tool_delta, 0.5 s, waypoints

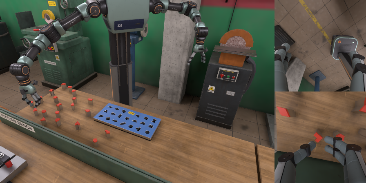R -636 643 872, 1 100 0, 99 -1 -15, 18, tips 0 -18 145, 12 17 147, -12 17 147. L 470 539 1302, 0 100 0, -91 0 -41, 126, tips 0 75 145, 12 -74 147, -12 -74 147. Base. Camera 730, 0 53 85, 100 0 0

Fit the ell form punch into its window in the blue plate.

R500498501500500500499t500500500i500500499m500500499 L499503499500500500500 B502503495
